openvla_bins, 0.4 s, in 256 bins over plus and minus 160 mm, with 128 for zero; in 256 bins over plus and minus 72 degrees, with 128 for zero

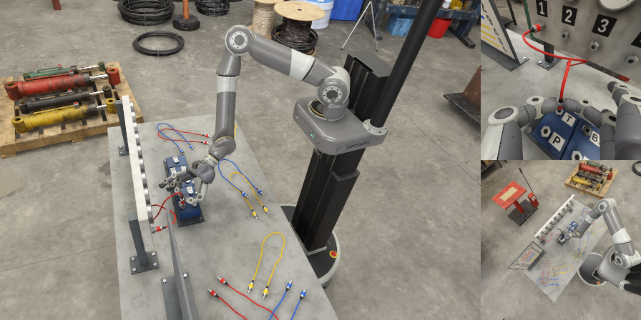R -230 154 1311, -59 80 -8, -76 -52 40, 7, tips 0 -17 158, 30 94 177, 0 14 162, -30 94 177. Base. Camera 1989, 8 -72 -69

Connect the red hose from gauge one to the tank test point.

128 134 134 129 127 128 0 128 126 129 128 127 128 128 130 130 128 128 128 128 128 128
